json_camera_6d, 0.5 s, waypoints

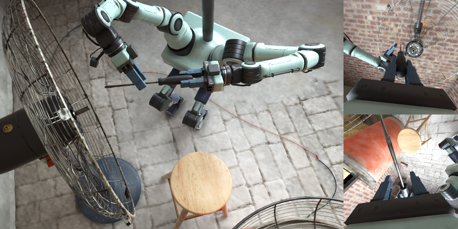R -100 -107 919, 53 70 48, -11 -50 86, 50. L 38 -115 931, -99 11 -6, 12 86 -49, 26. Camera 1775, 1 -42 -91
{"right": {"position": [-0.100, -0.107, 0.919], "rotation": [-0.843, 0.504, 0.191, -0.108, -0.505, 0.856], "gripper": 0.050}, "left": {"position": [0.038, -0.115, 0.931], "rotation": [-0.001, 0.493, 0.870, 0.124, 0.863, -0.490], "gripper": 0.026}}

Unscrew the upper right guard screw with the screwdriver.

{"right": {"position": [-0.118, -0.126, 0.904], "rotation": [-0.852, 0.492, 0.179, -0.098, -0.486, 0.869], "gripper": 0.050}, "left": {"position": [0.038, -0.116, 0.931], "rotation": [-0.003, 0.494, 0.870, 0.125, 0.863, -0.490], "gripper": 0.000}}
